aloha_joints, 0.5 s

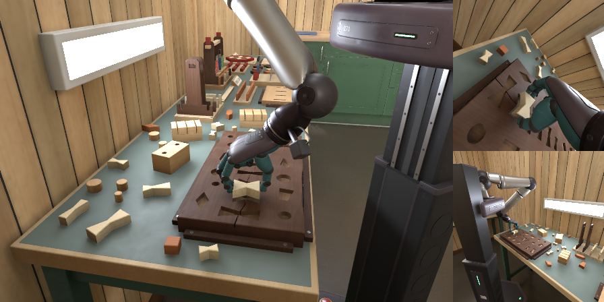R joints 48 93 27 129 19 -84 -43, 315 -87 68, -11 -20 -97, 87 -49 0, 52, tips 15 13 124, 24 80 126, 6 80 125, -10 42 59, -22 41 54. Torso joints 956. Base. Camera 583 432 429, -36 -83 -43, -92 40 -1
[0.830, 1.621, 0.472, 2.253, 0.330, -1.472, -0.752, 0.55, 0.015, 0.013, 0.124, 0.024, 0.080, 0.126, 0.006, 0.080, 0.125, -0.010, 0.042, 0.059, -0.022, 0.041, 0.054, 0.956, 0.000, 0.000, 0.000]

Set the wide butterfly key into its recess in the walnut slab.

[0.834, 1.660, 0.458, 2.214, 0.304, -1.466, -0.755, 0.39, 0.015, 0.019, 0.124, 0.023, 0.077, 0.125, 0.006, 0.078, 0.125, -0.010, 0.042, 0.059, -0.021, 0.041, 0.054, 0.958, 0.000, 0.000, 0.000]
